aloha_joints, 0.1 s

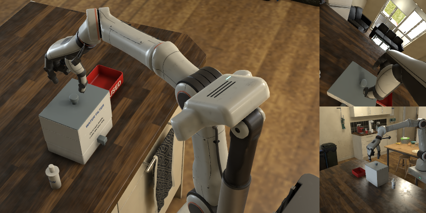R joints 11 6 94 5 55 -49, 662 -41 261, 0 -1 -100, 97 24 0, 51, tips 22 16 177, 22 116 178, 9 62 106, -14 57 94, -30 55 85. Torso joints 528. Base. Camera -265 636 1279, 44 -55 -71, -78 -63 0
[0.193, 0.102, 1.645, 0.093, 0.966, -0.862, 0.38, 0.022, 0.016, 0.177, 0.022, 0.116, 0.178, 0.009, 0.062, 0.106, -0.014, 0.057, 0.094, -0.030, 0.055, 0.085, 0.528, 0.000, 0.000, 0.000]

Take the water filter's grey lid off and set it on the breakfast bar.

[0.197, 0.070, 1.728, 0.127, 0.915, -0.864, 0.27, 0.022, 0.027, 0.177, 0.022, 0.104, 0.178, 0.009, 0.062, 0.106, -0.014, 0.057, 0.094, -0.029, 0.055, 0.085, 0.528, 0.000, 0.000, 0.000]
